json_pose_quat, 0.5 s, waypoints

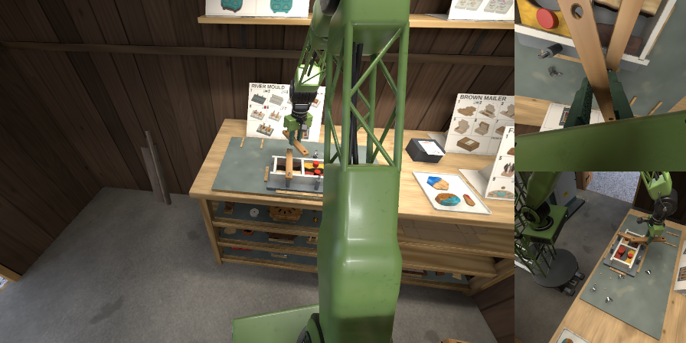R 784 -109 983, 1 0 -100, -22 98 0, 27. Base. Camera 22 182 1534, 73 -11 -67, -15 -99 0
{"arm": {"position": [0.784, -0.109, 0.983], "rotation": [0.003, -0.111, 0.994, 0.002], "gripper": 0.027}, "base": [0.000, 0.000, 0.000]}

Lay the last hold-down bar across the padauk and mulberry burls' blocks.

{"arm": {"position": [0.674, -0.182, 0.982], "rotation": [0.000, 0.137, 0.991, 0.000], "gripper": 0.000}}
